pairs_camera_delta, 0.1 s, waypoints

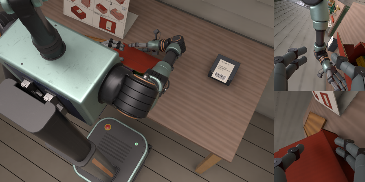R -6 -231 1360, -85 -6 53, 53 -1 85, 66, tips 0 -41 146, 12 40 146, -12 43 146. L -72 -168 1165, 99 12 -3, -6 64 77, 50, tips 0 33 145, 12 -34 147, -12 -34 147. Base. Camera 2030, -6 -41 -91

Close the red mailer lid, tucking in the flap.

R: position x=-2 y=+2 z=+1 rotation rx=-0.5 ry=-0.2 rz=+0.2 grip=-2 thumb thumb_x=+0 thumb_y=+0 thumb_z=+0 index index_x=+0 index_y=+1 index_z=+0 middle middle_x=+0 middle_y=-3 middle_z=+0 | L: position x=-2 y=+16 z=+11 rotation rx=+14.3 ry=+2.3 rz=-0.7 grip=+3 thumb thumb_x=+0 thumb_y=+3 thumb_z=+1 index index_x=+0 index_y=+0 index_z=+0 middle middle_x=+0 middle_y=+0 middle_z=+0 | base forward=+0 left=+0 turn_left=+0.0
